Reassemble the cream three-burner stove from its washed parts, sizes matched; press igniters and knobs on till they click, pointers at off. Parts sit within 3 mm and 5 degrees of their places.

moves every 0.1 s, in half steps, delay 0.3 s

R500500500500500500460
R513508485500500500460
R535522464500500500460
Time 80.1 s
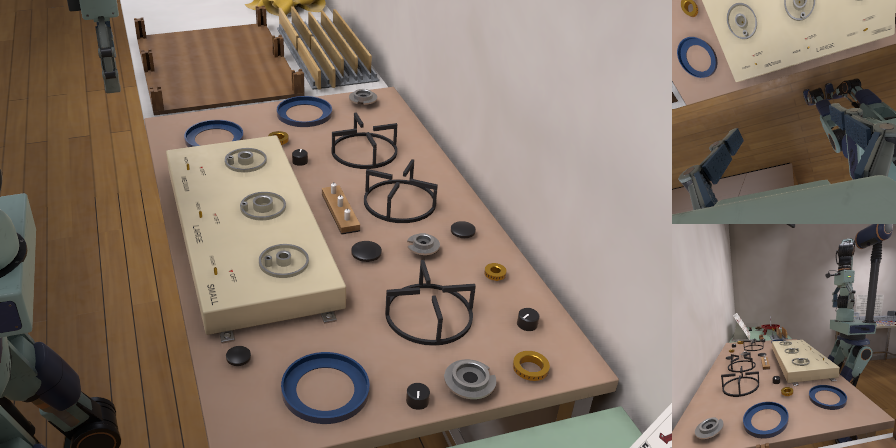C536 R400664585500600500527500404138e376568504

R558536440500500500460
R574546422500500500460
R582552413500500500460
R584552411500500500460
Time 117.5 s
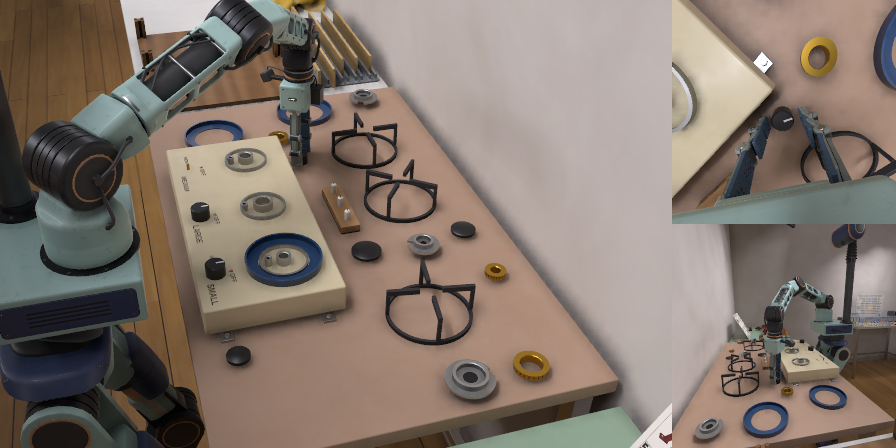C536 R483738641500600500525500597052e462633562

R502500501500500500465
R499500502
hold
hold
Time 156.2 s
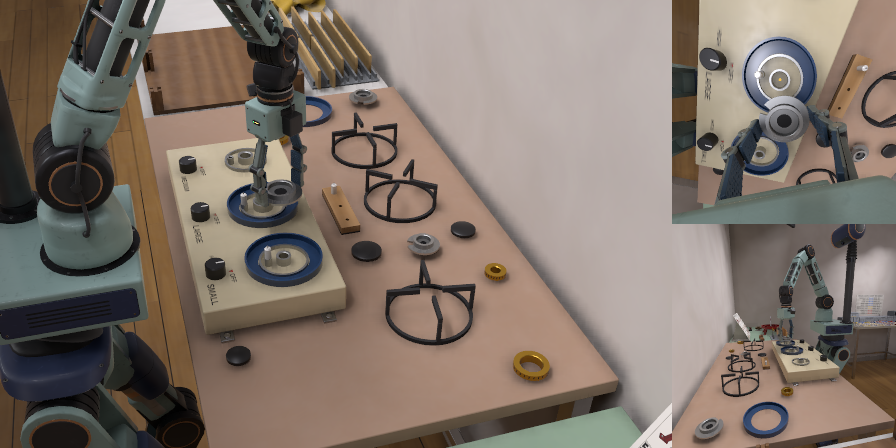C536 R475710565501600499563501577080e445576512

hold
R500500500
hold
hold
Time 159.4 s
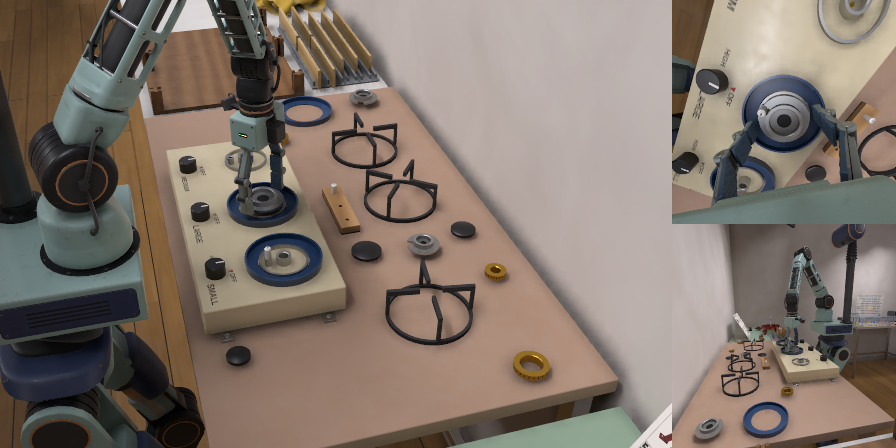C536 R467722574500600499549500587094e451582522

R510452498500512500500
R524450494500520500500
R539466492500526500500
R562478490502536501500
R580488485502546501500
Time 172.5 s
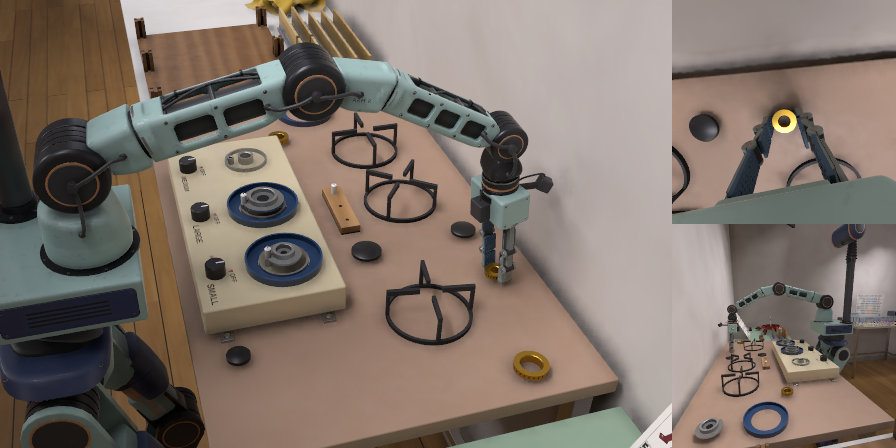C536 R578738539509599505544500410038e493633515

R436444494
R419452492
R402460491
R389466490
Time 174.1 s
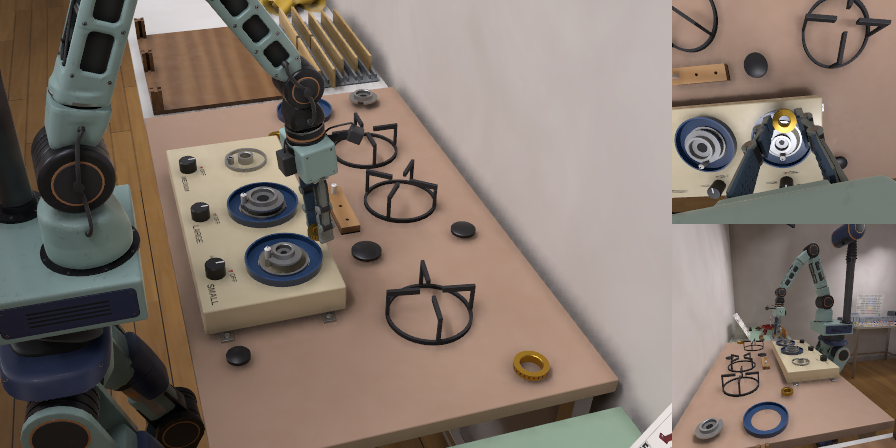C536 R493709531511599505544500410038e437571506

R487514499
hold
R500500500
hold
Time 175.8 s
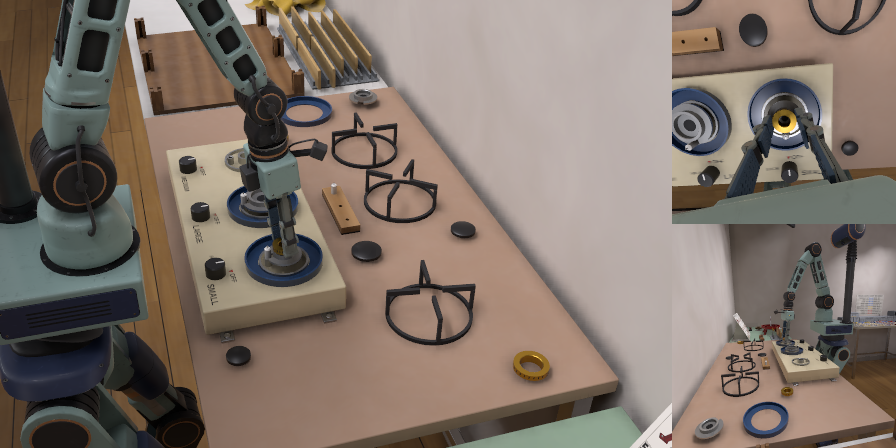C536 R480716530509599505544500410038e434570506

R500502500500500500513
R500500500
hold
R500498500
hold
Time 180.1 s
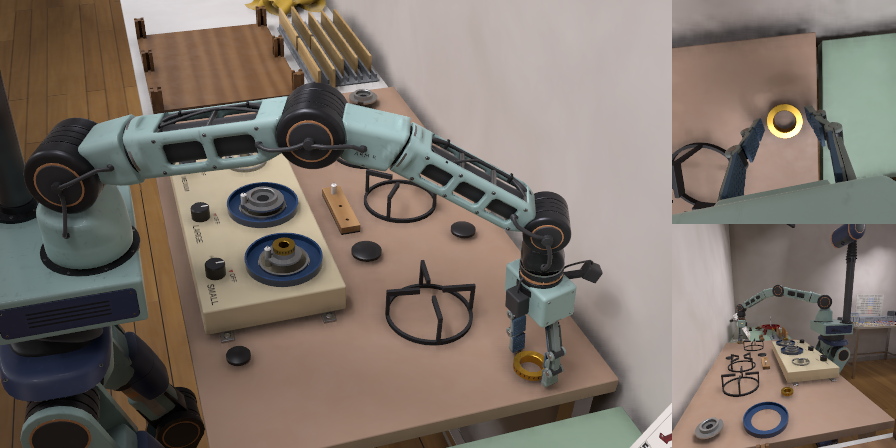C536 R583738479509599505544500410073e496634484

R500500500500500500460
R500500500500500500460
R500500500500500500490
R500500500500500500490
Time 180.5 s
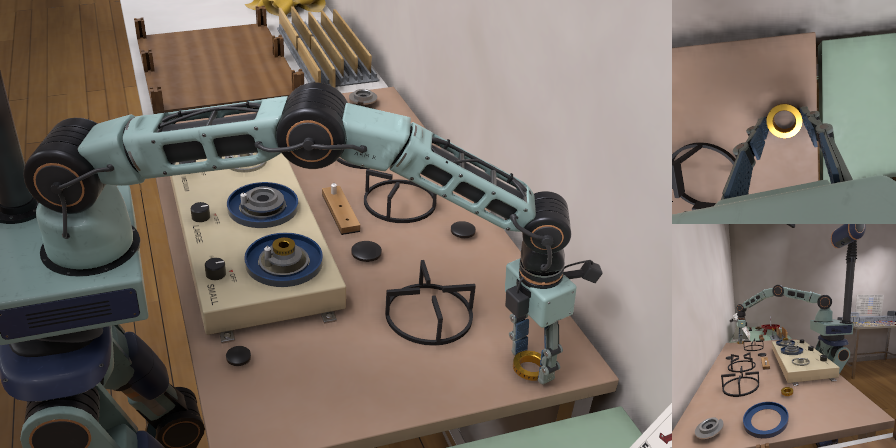C536 R583738479509599505544500410057e496634484

R500500500500500500490
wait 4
R496472505
R488442511
R470426525
R450432539
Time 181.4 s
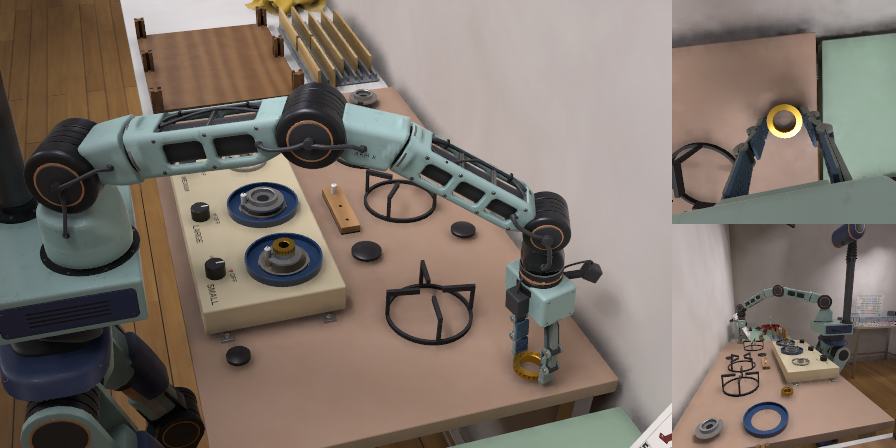C536 R583738479509599505544500410056e496634484

R431440557
R414450571
R404464578
R402474581
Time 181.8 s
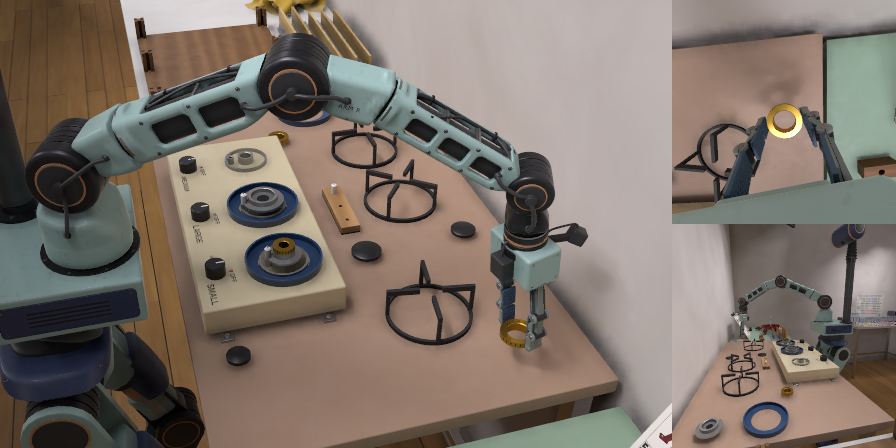C536 R575723486510599505544500410056e490618487

R400480583
R399484584
R399486584
R402486581
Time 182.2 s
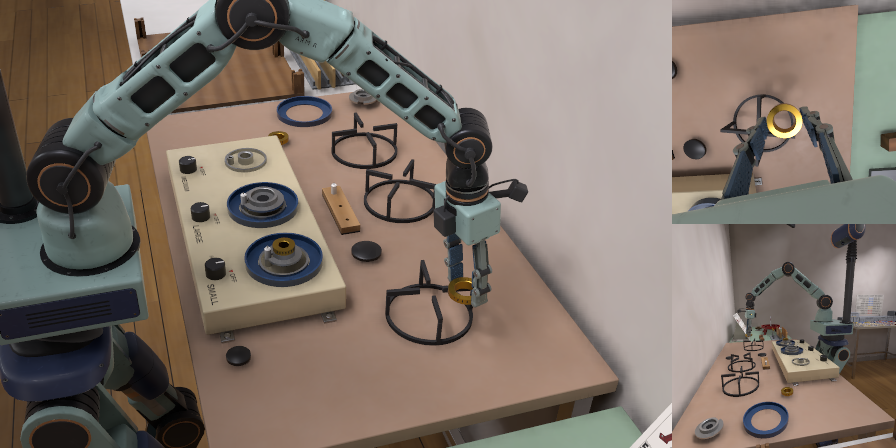C536 R554716503511599505544499410056e477597495

R400486583
R399486582
R398486583
R399486584
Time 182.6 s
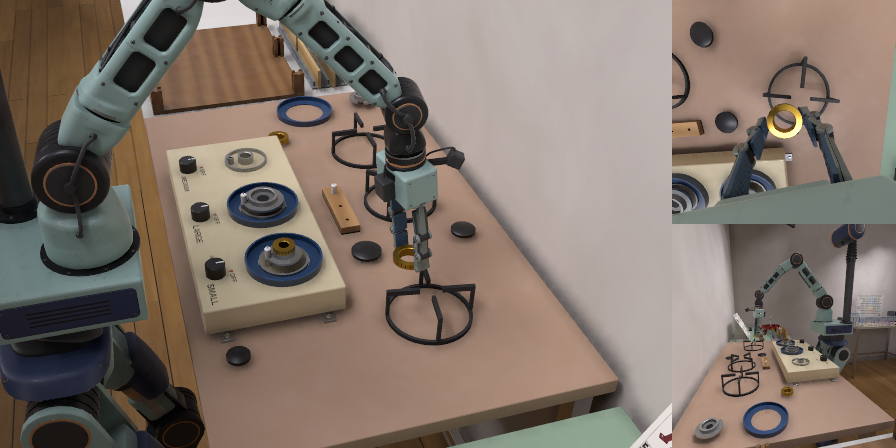C536 R532713521510599505544500410056e463584504

R402486581
R400486583
R400486583
R400488583
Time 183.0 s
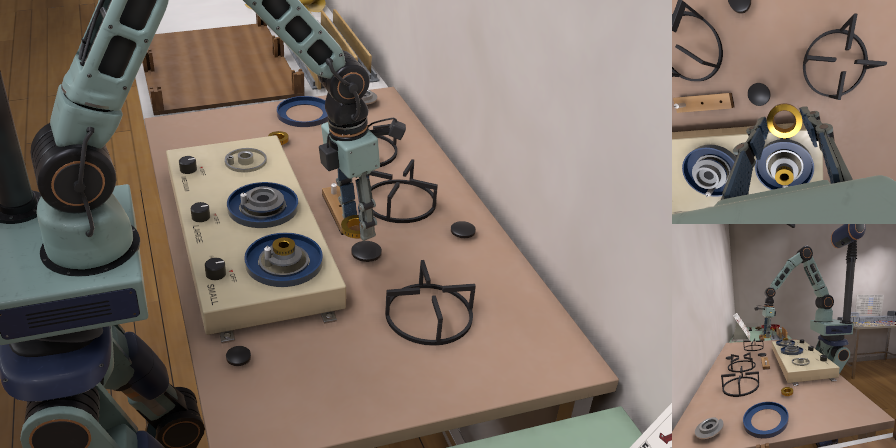C536 R510710539510599505544500410056e449577510

R402492581
R403496580
R410506575
R421516566
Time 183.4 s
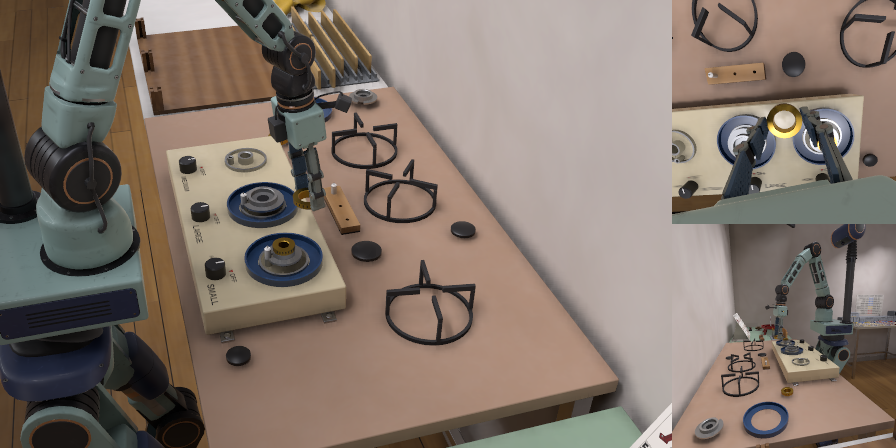C536 R488707557510599504544500410056e436573515

R448526544
R473530522
R491520508
hold
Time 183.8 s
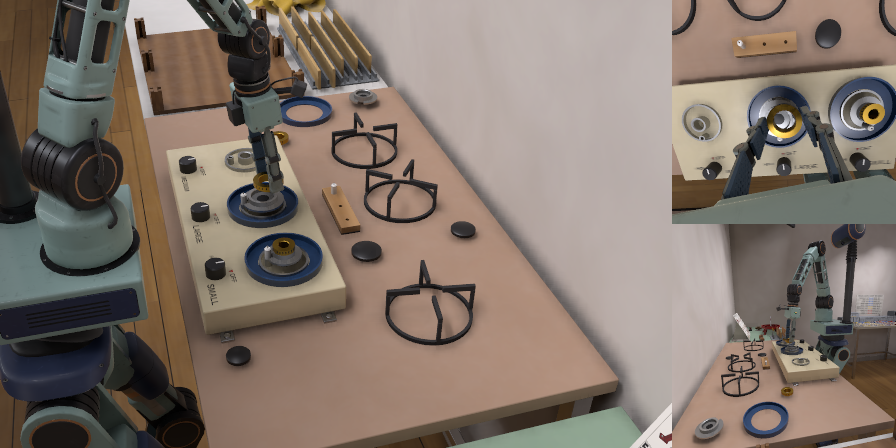C536 R470709572510599504544499410056e429572521

R500500500
hold
hold
R501502498
R503506497
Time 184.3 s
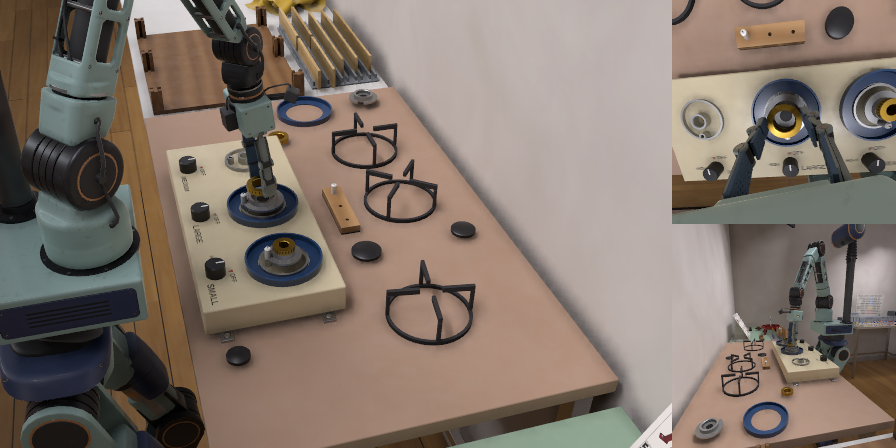C536 R467713574509599505544500410056e430574525

R503508497
R501508498
R498508499
R498510499
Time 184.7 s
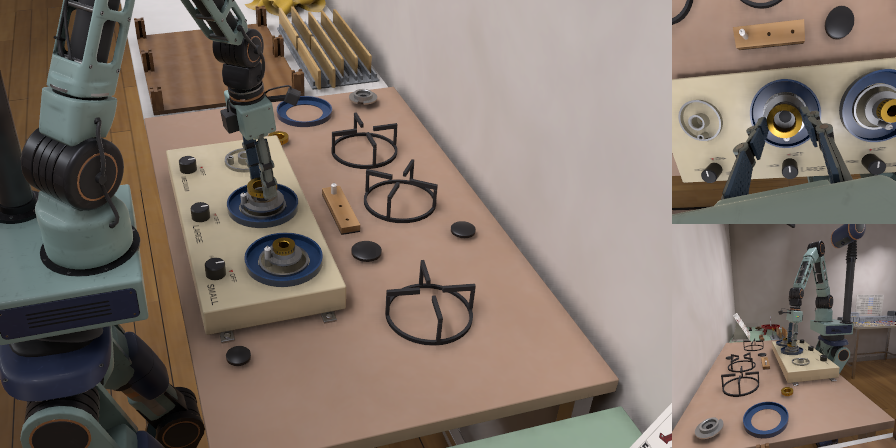C536 R468714574509599505544500410056e431574525

R500510500
R500508500
hold
R500502500
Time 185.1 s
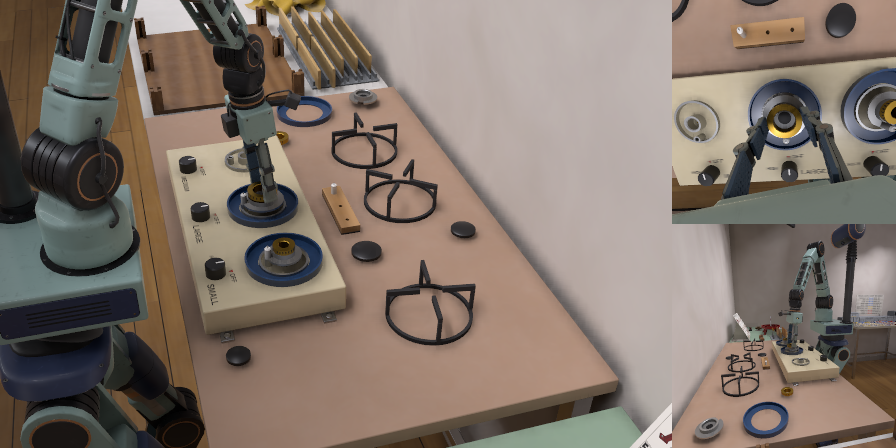C536 R468716573509599505544500410056e431575526

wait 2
R500502500500500500513
R500500500
R500498500
hold
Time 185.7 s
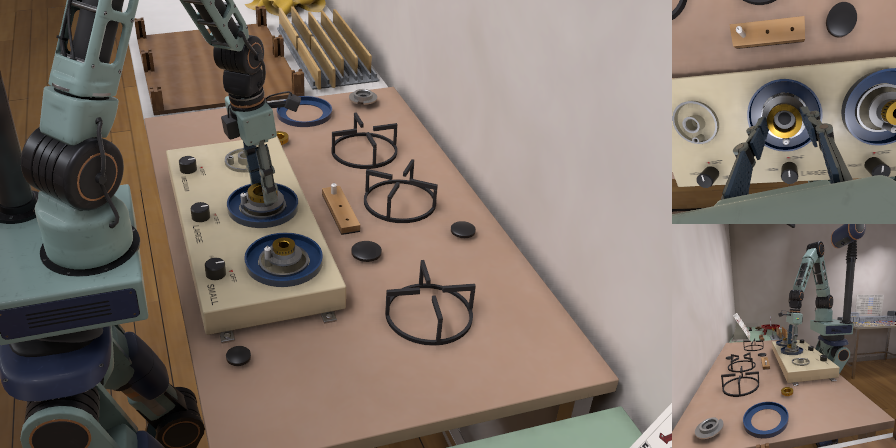C536 R468717574509599505544500410057e432575527

hold
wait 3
R500474500500500500504
R504452498499500502500
R517450493
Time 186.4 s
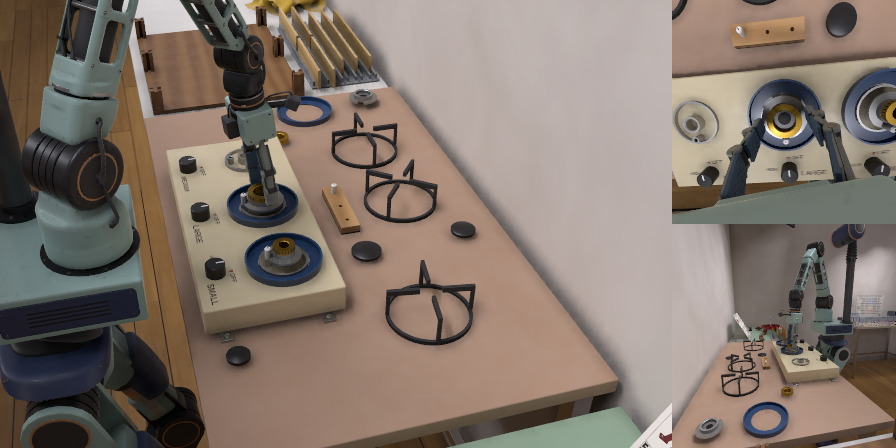C536 R468716573509599505544500410070e432575527

R532462488
R546480484500500503500
R558496479499500504500
R573514474497500503500
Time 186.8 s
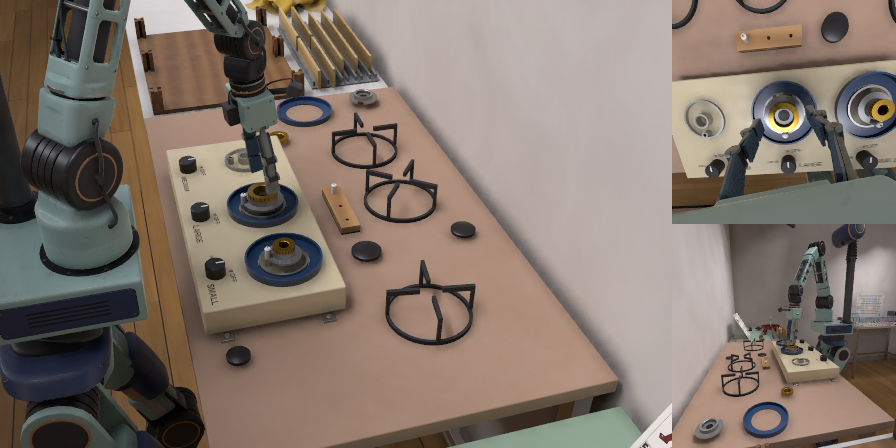C536 R469709573509599504544500410074e429573522

R585528470497500503500
R597540465496500505500e568534523
R604548464498500506500e579544522
R603556465499500504500
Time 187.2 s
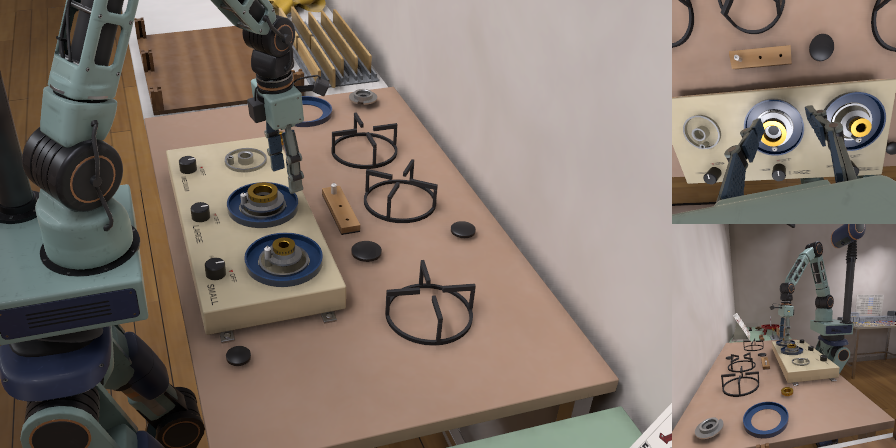C536 R482707569507600504544500410074e435574521

R597560465497500503500
R579560471497500503500
R560556478
R537550488
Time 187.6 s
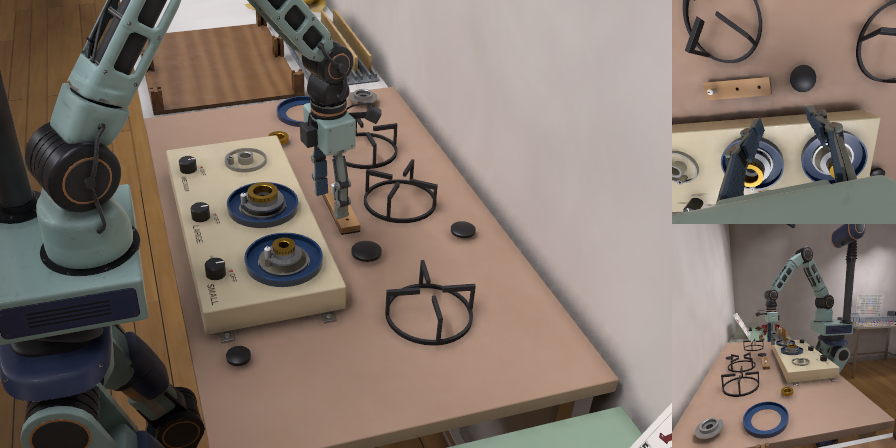C536 R504718561502600501544500410074e452583525

R518540495
R506524500498500499500
hold
hold
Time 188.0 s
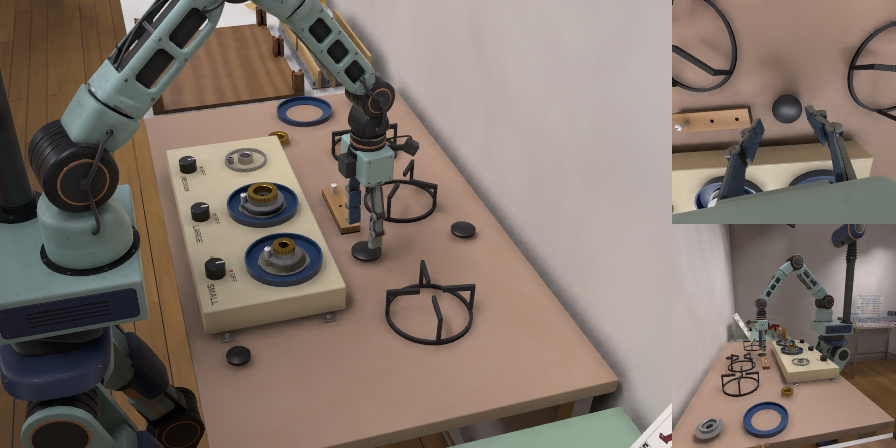C536 R517730556499600500544500410074e466594526

hold
R500510497
R500522494
R500526494
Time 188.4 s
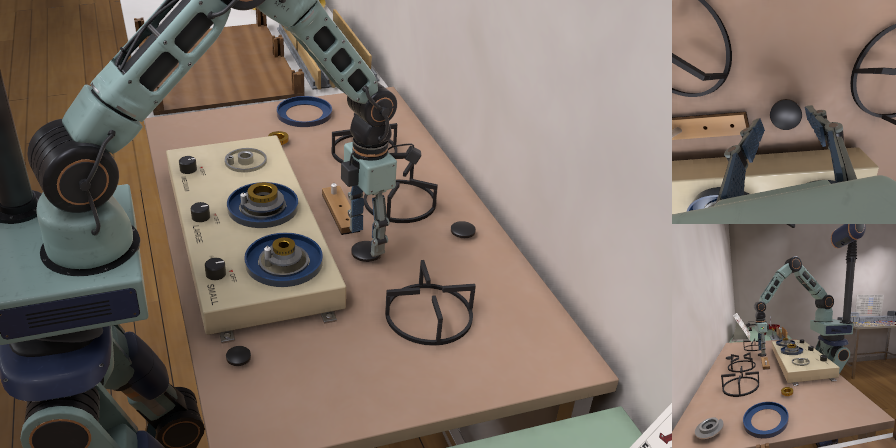C536 R518733556500600499544500410074e467596528

R500522497
R500512500
hold
hold
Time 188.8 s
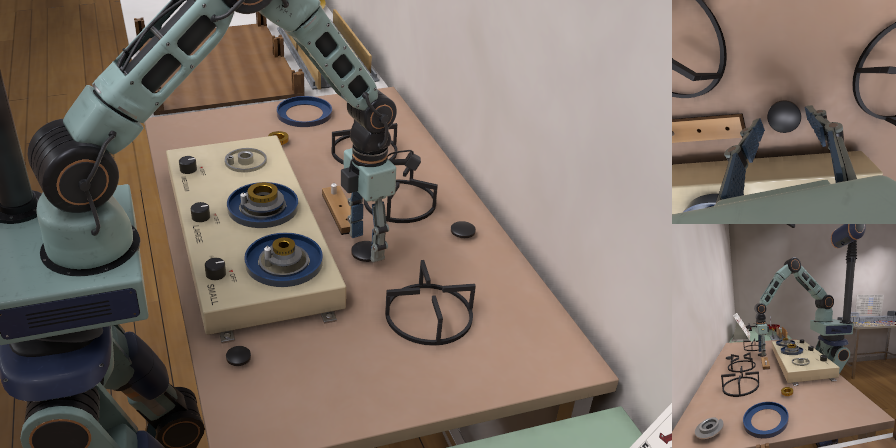C536 R518737555500600499544500410074e469598528

R500500500500500500460
R500500500500500500460
R500500500500500500460
R500500500500500500460
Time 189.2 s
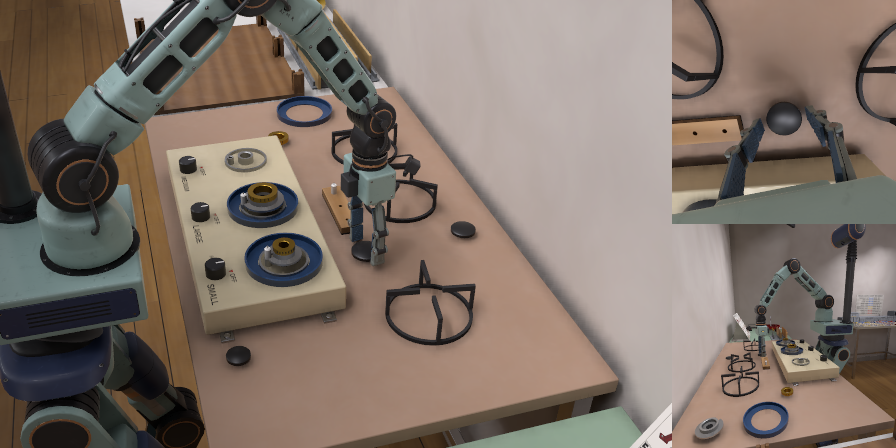C536 R518738555500600500544500410074e469599528

R500500500500500500490
R500500500500500500490
R500500500502500501490
hold
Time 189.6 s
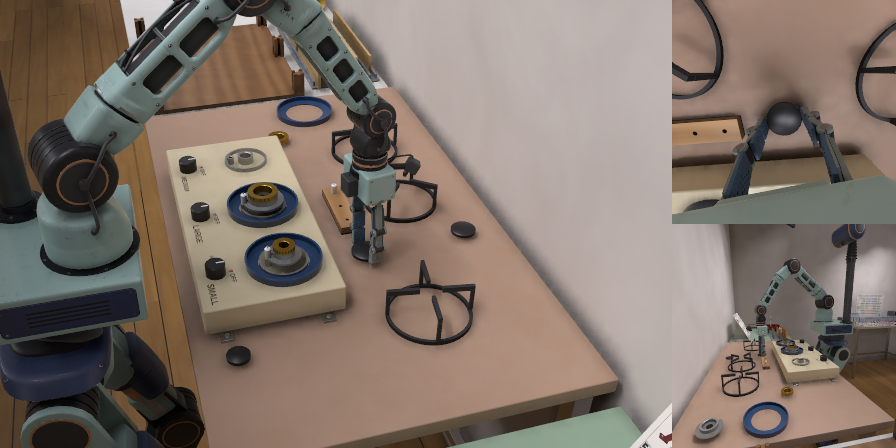C536 R518738555500600500544500410057e469599528

R500500500500500500500
hold
hold
hold
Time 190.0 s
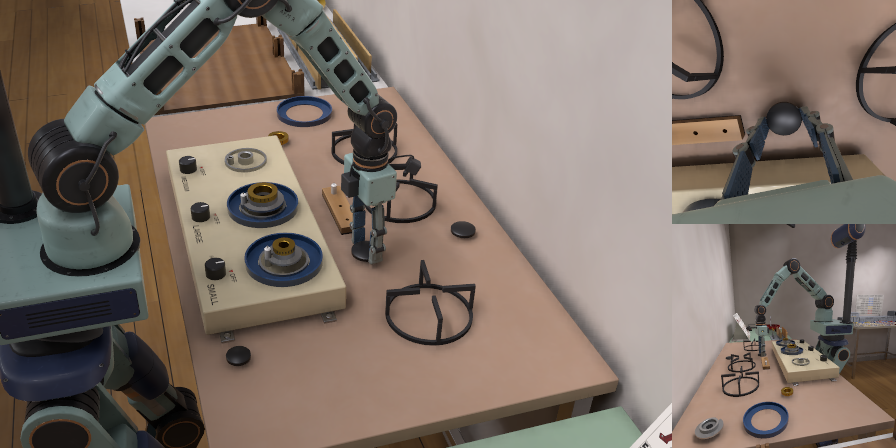C536 R518738555500600500544500410057e470599528

hold
R497472500
R492446503
R481432507
R469434510
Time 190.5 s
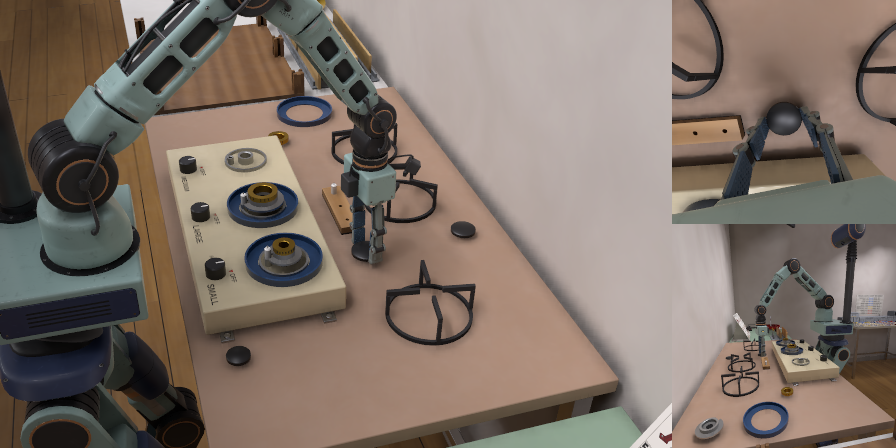C536 R518738555500600500544500410057e470599528

R460440515
R449444519
R432448526
R417450531
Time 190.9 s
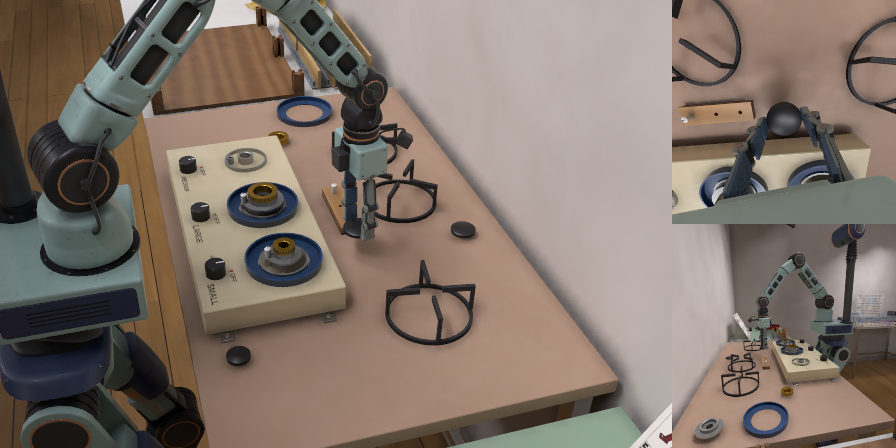C536 R513724557500600500544500410057e462590526

R403456535
R393460539
R393466539
R402476536
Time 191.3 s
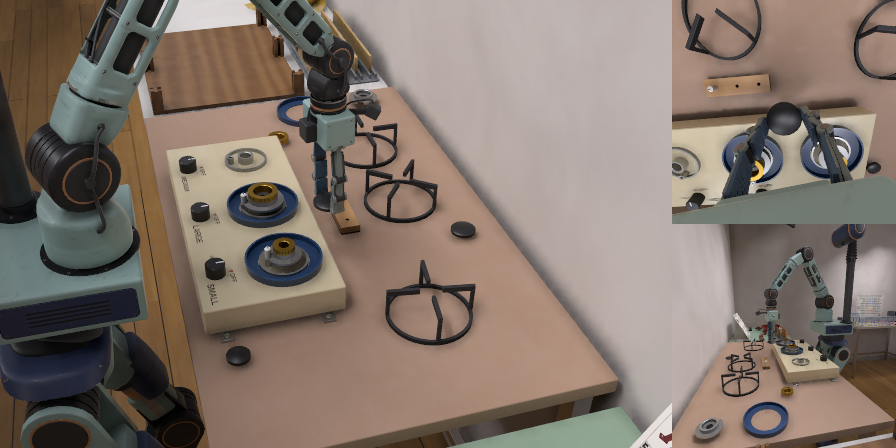C536 R497713563500600500544500410057e449581524

R415490530
R436504524
R463518515
R483526507
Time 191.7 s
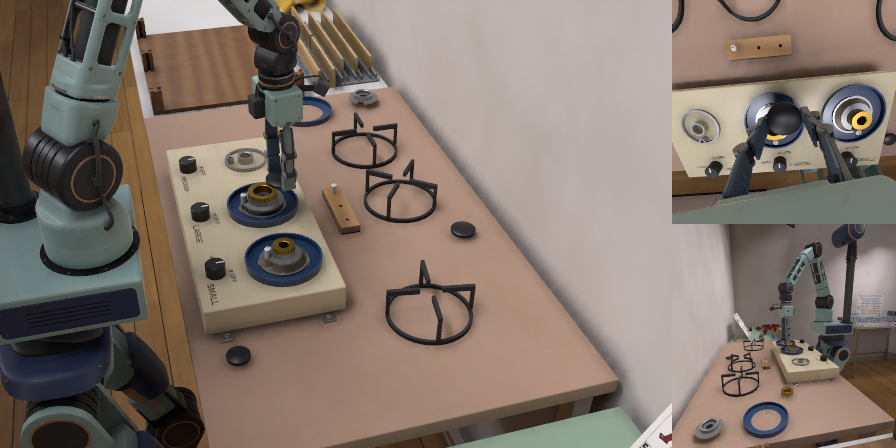C536 R475706571501600500544500410057e435574522

R495518503
hold
hold
hold
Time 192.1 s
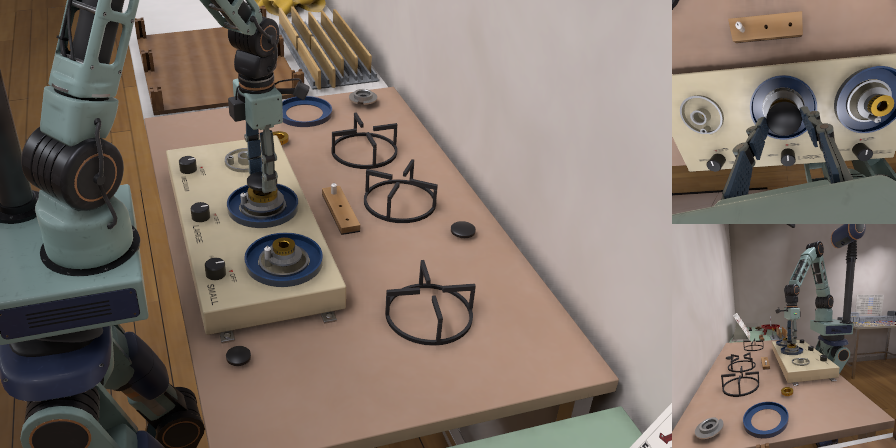C536 R468710573500600500544500410057e433575525

R500500500
R500504500
R500508500
R502508501
R500508500
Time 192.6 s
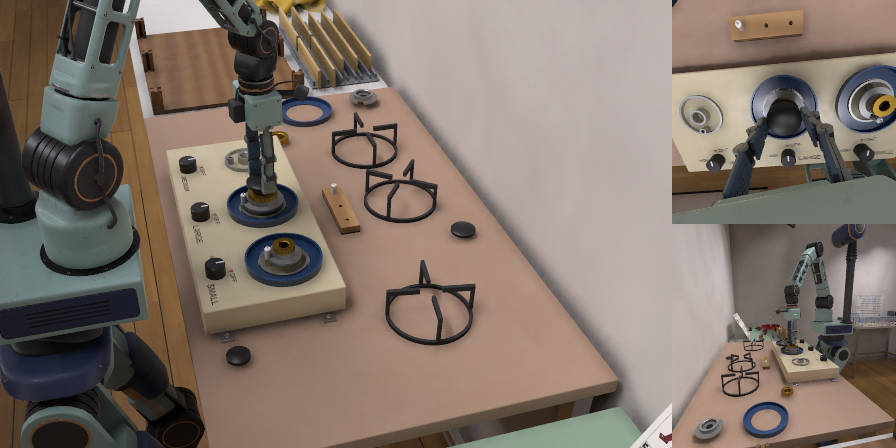C536 R467711573500600500544500410057e433575525

R500508500
R500508500
R500508500
R500508500
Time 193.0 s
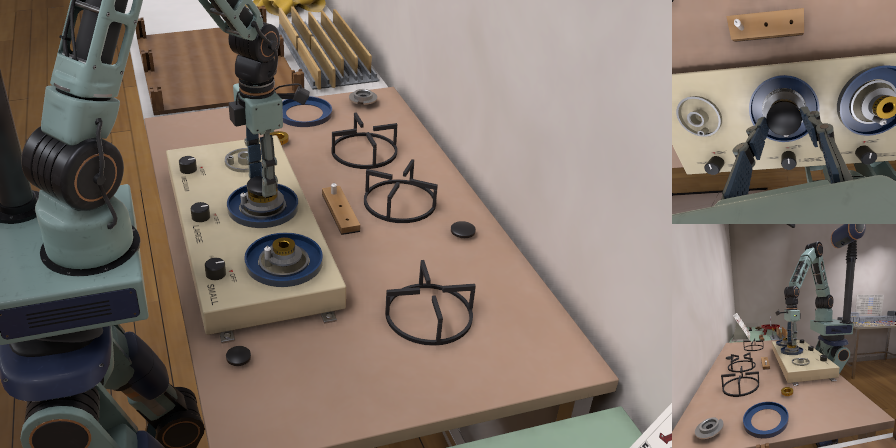C536 R468713574500600500544500410057e434576526

hold
hold
R500500500500500500513
hold
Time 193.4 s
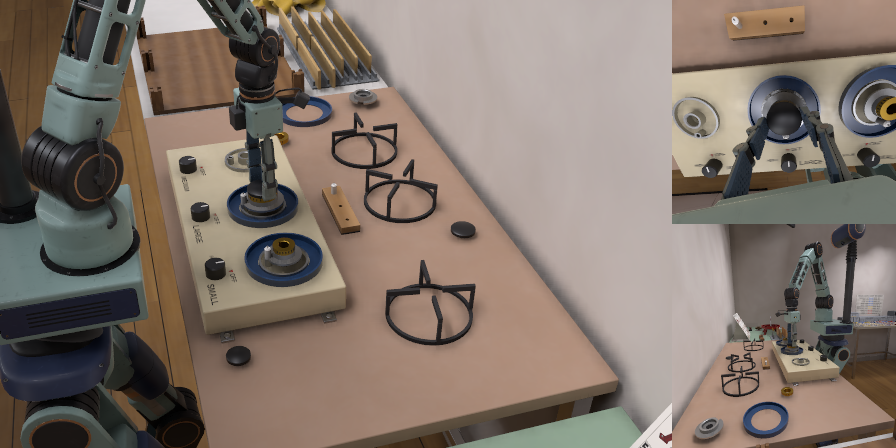C536 R468714574500600500544500410057e435576527

hold
hold
R500498500
hold
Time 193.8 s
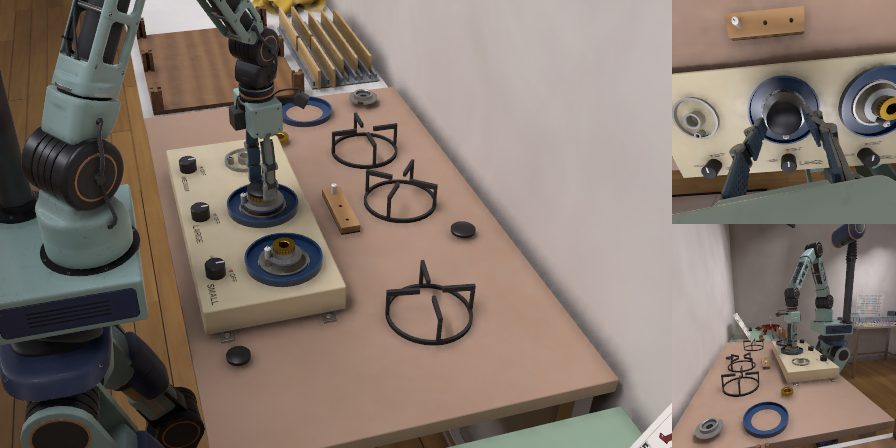C536 R467715574500600499544499410069e435576528

hold
hold
R500480500
R500460500
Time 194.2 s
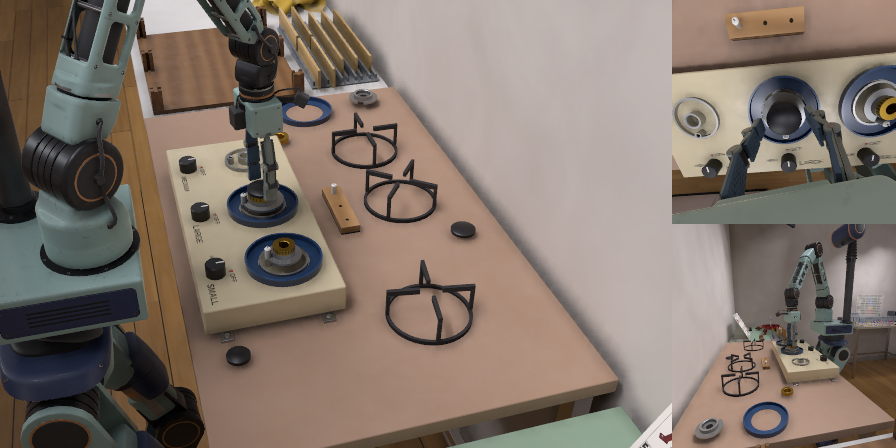C536 R467714574500600500544500410070e435576527

R498450499
R500456500
R500474500
hold
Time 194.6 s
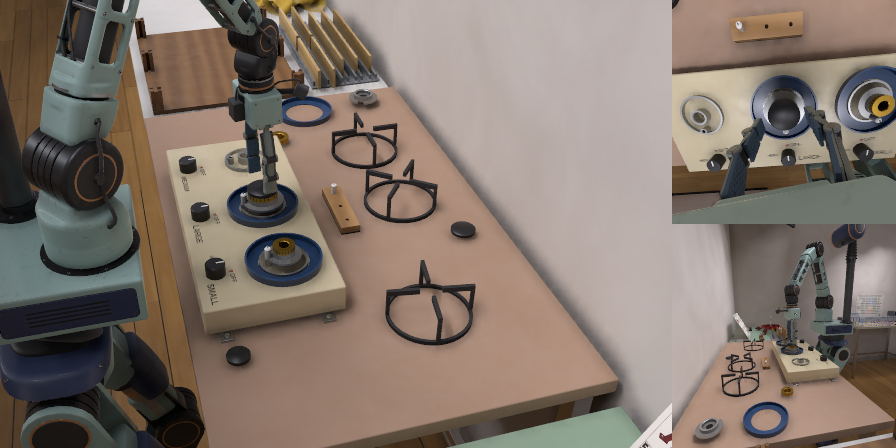C536 R467709574500600500544500410070e433575525

R500500500
hold
hold
B500502500
B499505500
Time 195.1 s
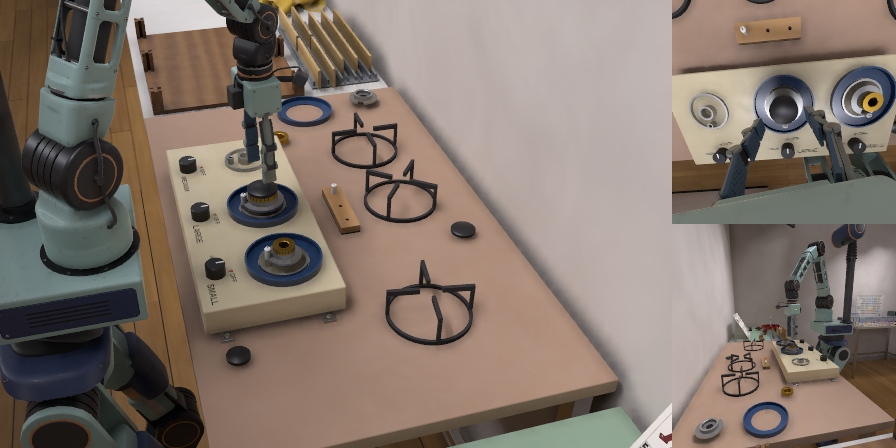C536 R467704573500600500544500410070e430573521

B498509500
B498513500
B498517500
B497521500
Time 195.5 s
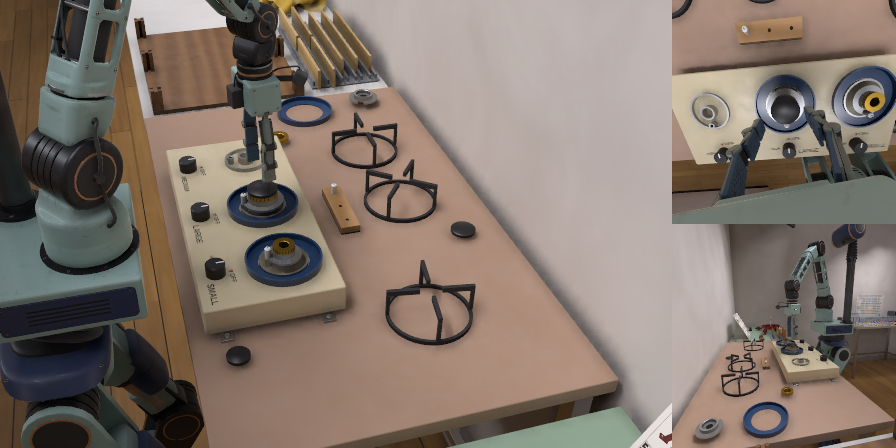C536 R467704575500600500544500410070e430573522

B496524500
B496526499
B496529499
B496531500
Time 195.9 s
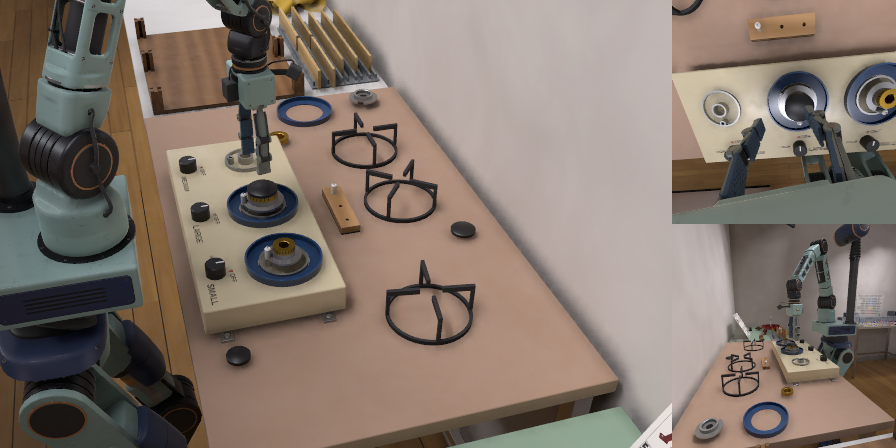C536 R464704582500600500544500410070e427573529

B495534500
B495535500
B495537500
B494538499
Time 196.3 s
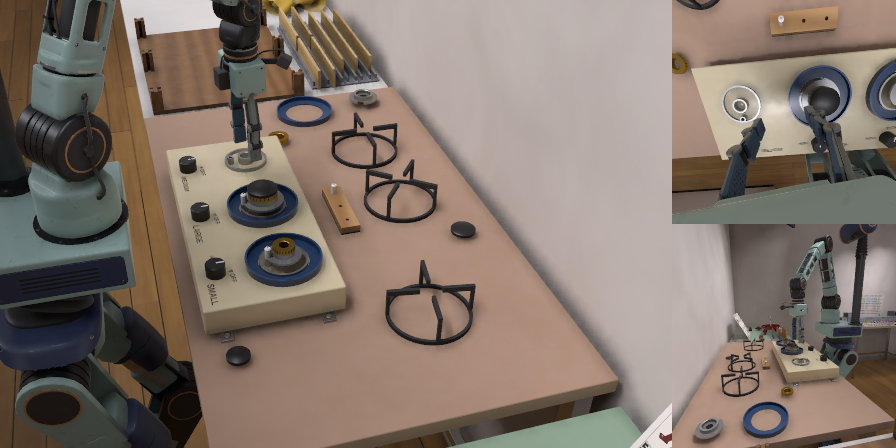C536 R458704594500600500544500410070e422573540

B494538499
B494537500
B495537500
B495537500
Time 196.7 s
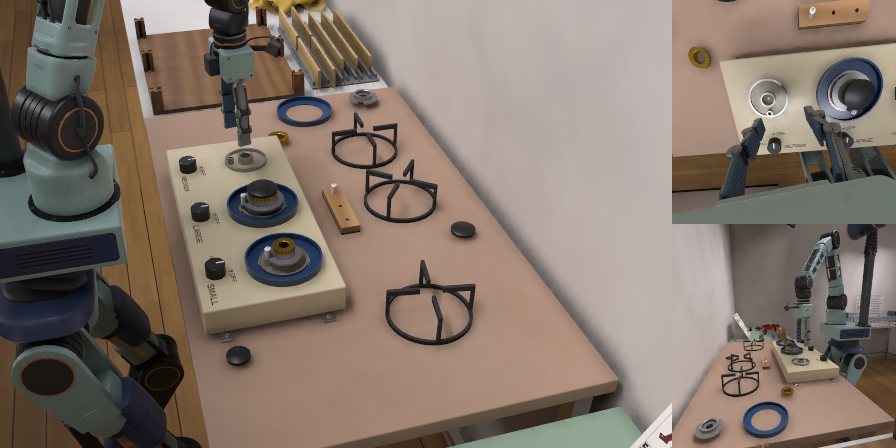C536 R452704609500600500544500410070e415573555

B495537499
B495536499
B495533500
B495530500
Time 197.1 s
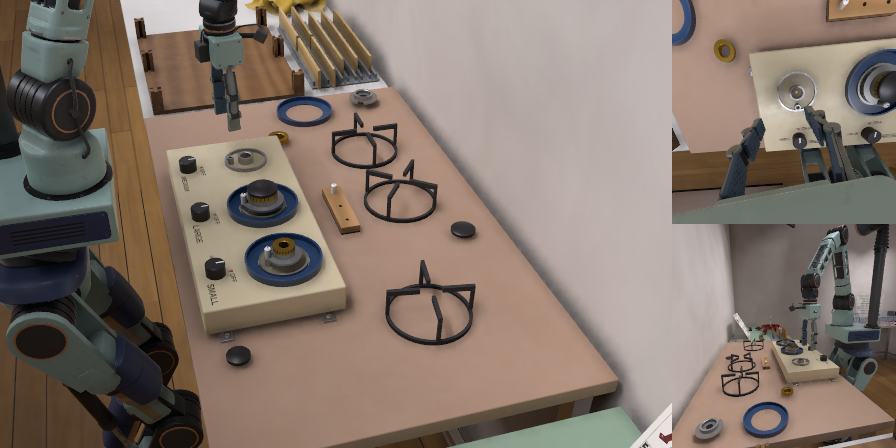C536 R445704624500600500544500410070e409573571

B495529500
B496526500
B497523500
B497520499
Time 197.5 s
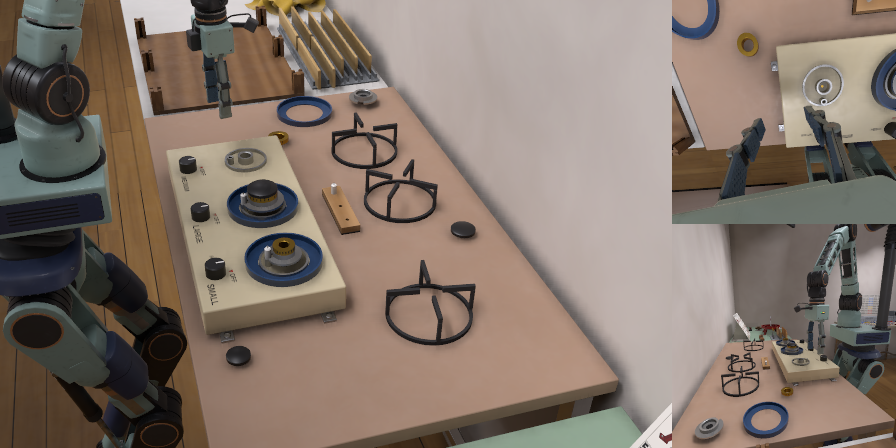C536 R439704637500600500544500410070e402573584

B498516499
B498513500
B499509500
B499505500
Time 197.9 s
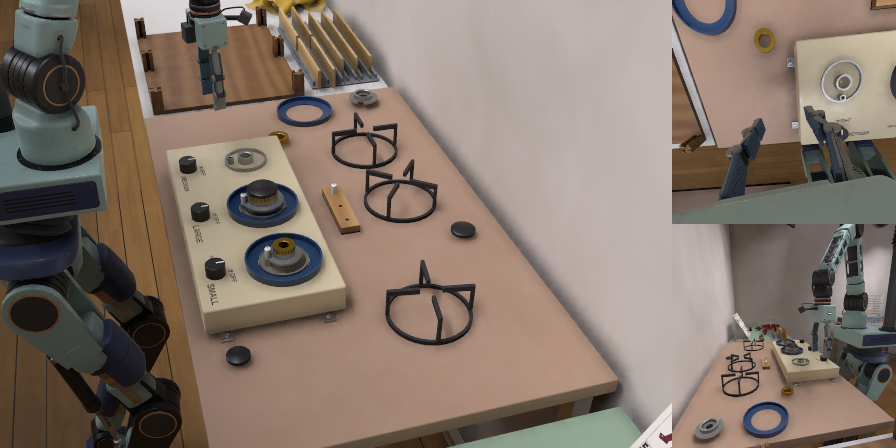C536 R436704646500600500544500410070e398573594

hold
hold
hold
hold
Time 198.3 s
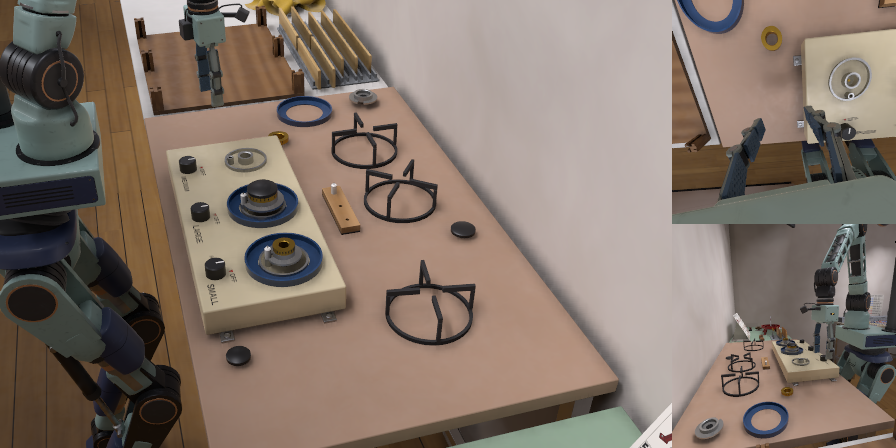C536 R434704649500600499544500410070e397573598

R524510515500500500460
R550520531500500500460
R575530545500500500460
R587534553500500500460
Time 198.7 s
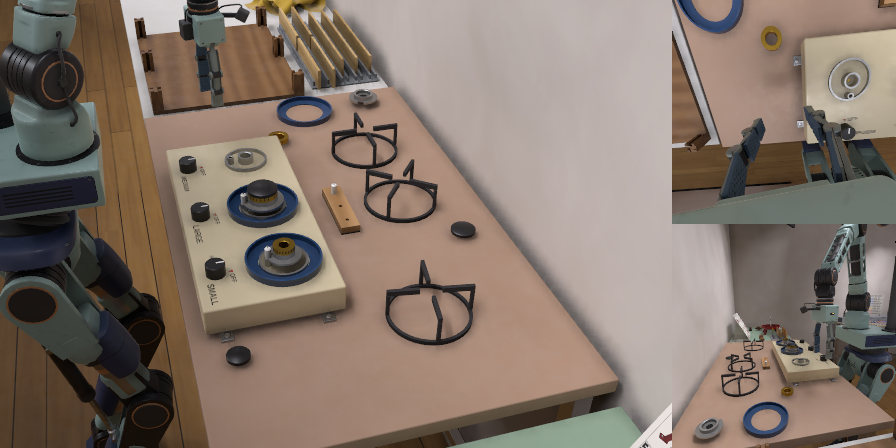C536 R435704650500600500544500410070e397573598

R596538558501500498470
R599540560
R599540560501500498500
R599542560
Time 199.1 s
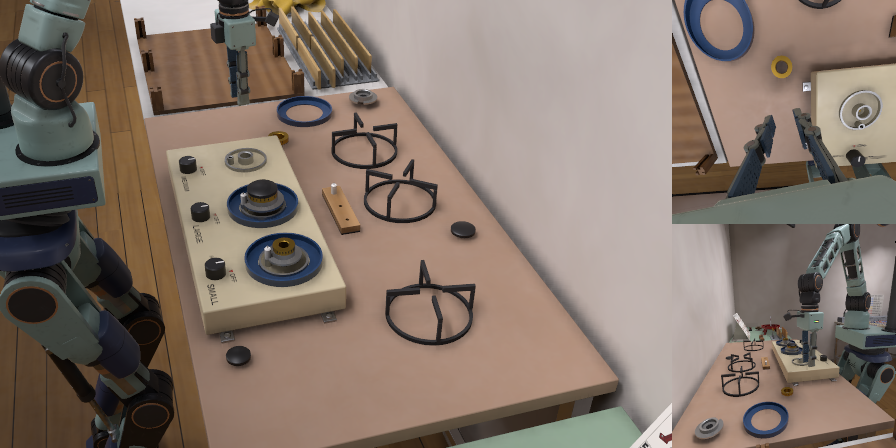C536 R451711660499600499544499410026e408581608

R599544560
R596546558
R583546551
R568544541
